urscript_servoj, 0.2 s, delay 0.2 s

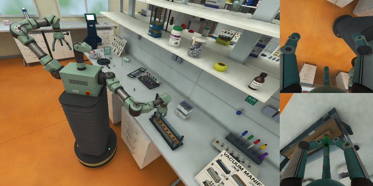R joints 100 140 -94 90 -135 112 123, -61 -707 992, 0 0 -100, 87 -49 0, 10, tips 0 -13 146, 11 7 146, -11 7 146. L joints 0 140 25 105 -73 115 -99, 319 320 1365, 0 0 -100, 0 -100 0, 142, tips 0 82 147, 71 -41 147, -71 -41 147. Torso joints 445. Base. Camera -842 -487 1903, 77 0 -64, 9 -99 11
servoj([1.7419, 2.4442, -1.6470, 1.5713, -2.3475, 1.9629, 2.1445]) # right
rq_move(237) # right
set_thumb([0.000, -0.013, 0.146]) # right
set_index([0.011, 0.007, 0.146]) # right
set_middle([-0.011, 0.007, 0.146]) # right
servoj([-0.0048, 2.4488, 0.4449, 1.8316, -1.2787, 2.0007, -1.7251]) # left
rq_move(0) # left
set_thumb([0.000, 0.082, 0.147]) # left
set_index([0.071, -0.041, 0.147]) # left
set_middle([-0.071, -0.041, 0.147]) # left
set_torso([0.445])
set_base([0.000, 0.000, 0.0000])

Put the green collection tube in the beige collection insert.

servoj([1.7842, 2.4472, -1.6882, 1.5624, -2.3698, 1.9402, 2.1495]) # right
rq_move(255) # right
set_thumb([0.000, -0.004, 0.141]) # right
set_index([0.001, 0.000, 0.140]) # right
set_middle([-0.001, 0.000, 0.141]) # right
servoj([-0.0049, 2.4475, 0.4448, 1.8343, -1.2788, 1.9985, -1.7221]) # left
set_torso([0.447])
set_base([0.000, 0.000, -0.0001])
